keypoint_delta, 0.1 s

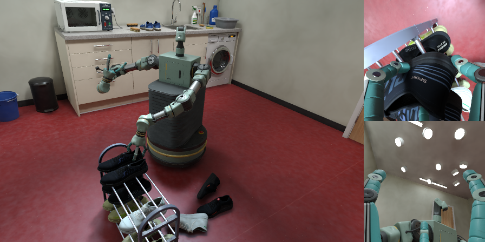R -469 452 1709, 38 -89 26, 68 8 -73, 142, tips 0 -82 147, 71 41 146, -71 41 147. L -251 930 1184, -25 95 -18, 78 30 55, 79, tips 0 61 147, 30 -20 145, -40 -23 146. Base. Camera 1336, 3 48 87, 100 -6 0

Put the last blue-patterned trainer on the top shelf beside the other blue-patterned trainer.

R500500500500500500500500500t500499500i500500500m500499501 L500501500489495492511504507t500483500i479509493m525515493 B500500500
